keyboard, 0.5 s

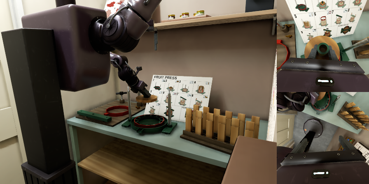R 18 16 912, 0 100 0, 99 0 -14, 110. L 35 296 1160, 55 71 45, 63 1 -77, 35. Base. Camera 495, -1 23 97, 100 5 0

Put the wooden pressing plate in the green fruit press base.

R> a1 w1 L> d8 f90 s29 i2 e5 l3 x35
